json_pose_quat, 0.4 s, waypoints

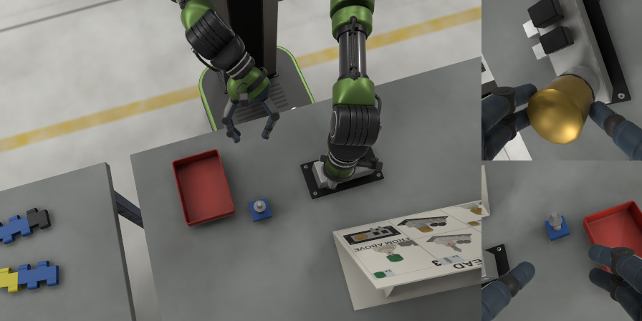R 516 -175 210, 59 -20 -79, -32 -95 0, 47, tips 0 -33 145, 12 32 147, -12 32 147. L 621 -4 136, -31 20 -93, 78 -50 -37, 45, tips 0 32 145, 12 -30 147, -12 -29 147. Base. Camera 868 -265 1044, -34 5 -94, 33 94 -6
{"right": {"position": [0.516, -0.175, 0.210], "rotation": [0.052, 0.932, -0.156, 0.323], "gripper": 0.047, "thumb": [0.000, -0.033, 0.145], "index": [0.012, 0.032, 0.147], "middle": [-0.012, 0.032, 0.147]}, "left": {"position": [0.621, -0.004, 0.136], "rotation": [0.164, -0.862, -0.472, 0.092], "gripper": 0.045, "thumb": [0.000, 0.032, 0.145], "index": [0.012, -0.030, 0.147], "middle": [-0.012, -0.029, 0.147]}, "base": [0.000, 0.000, 0.000]}

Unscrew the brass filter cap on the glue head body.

{"right": {"position": [0.515, -0.175, 0.211], "rotation": [0.053, 0.932, -0.155, 0.323], "gripper": 0.048, "index": [0.012, 0.031, 0.146], "middle": [-0.012, 0.031, 0.146]}, "left": {"position": [0.622, -0.004, 0.141], "rotation": [0.167, -0.861, -0.471, 0.091], "gripper": 0.058, "thumb": [0.000, 0.038, 0.145], "index": [0.012, -0.037, 0.147], "middle": [-0.012, -0.037, 0.147]}}
